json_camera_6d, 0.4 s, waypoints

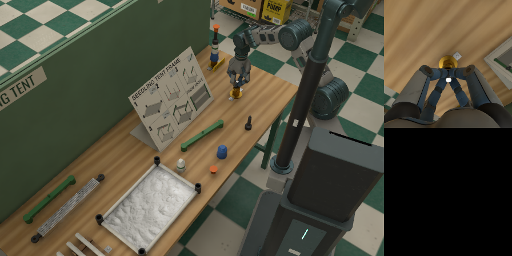R 226 -227 1807, 0 63 77, -79 -47 38, 13, tips 0 -14 157, 16 0 158, 0 17 158, -16 0 157. Base. Camera 1336, 0 -64 -77
{"arm": {"position": [0.226, -0.227, 1.807], "rotation": [-0.607, 0.614, -0.504, -0.795, -0.472, 0.382], "gripper": 0.013, "thumb": [0.000, -0.014, 0.157], "index": [0.016, 0.000, 0.158], "middle": [0.000, 0.017, 0.158], "ring": [-0.016, 0.000, 0.157]}, "base": [0.000, 0.000, 0.000]}

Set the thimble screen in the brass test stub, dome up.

{"arm": {"position": [0.226, -0.219, 1.817], "rotation": [-0.607, 0.614, -0.504, -0.795, -0.472, 0.383], "gripper": 0.000, "thumb": [0.000, -0.006, 0.154], "index": [0.003, 0.001, 0.151], "middle": [-0.002, 0.004, 0.152], "ring": [-0.009, 0.001, 0.154]}, "base": [0.000, 0.000, 0.000]}
